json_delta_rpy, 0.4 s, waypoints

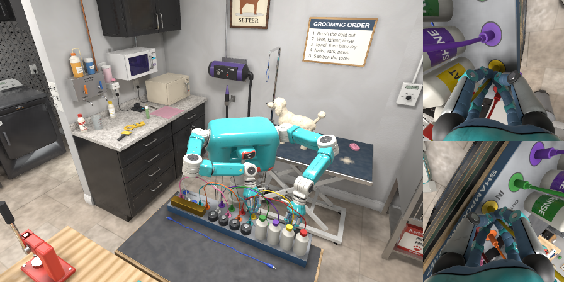R 460 -27 989, 43 5 -90, 71 -63 31, 0, tips 0 -3 121, 10 0 123, 0 10 123, -6 0 123. L 583 126 988, 27 -25 -93, -96 -4 -27, 1, tips 0 3 121, 9 0 123, 0 -11 123, -7 0 122. Base. Camera 1381 -332 1923, -87 9 -48, 11 99 -1

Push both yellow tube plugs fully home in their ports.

{"right": {"position": {"x": 1.0, "y": 0.0, "z": -0.5}, "rotation": {"roll": -0.1, "pitch": 0.0, "yaw": -0.1}, "thumb": {"thumb_x": 0.0, "thumb_y": -6.0, "thumb_z": -1.5}, "index": {"index_x": -3.5, "index_y": 0.0, "index_z": -5.5}, "middle": {"middle_x": 0.0, "middle_y": -3.5, "middle_z": -5.5}, "ring": {"ring_x": 1.0, "ring_y": 0.0, "ring_z": -6.0}}, "left": {"position": {"x": 0.0, "y": -0.4, "z": -1.5}, "rotation": {"roll": 0.1, "pitch": 0.3, "yaw": 0.0}, "grip": 0.00, "thumb": {"thumb_x": 0.0, "thumb_y": 6.5, "thumb_z": -2.6}, "index": {"index_x": -2.5, "index_y": 0.0, "index_z": -7.0}, "middle": {"middle_x": 0.0, "middle_y": 4.1, "middle_z": -7.1}, "ring": {"ring_x": 1.0, "ring_y": 0.0, "ring_z": -6.0}}, "base": {"forward": 0.3, "left": 0.0, "turn_left": 0.0}}
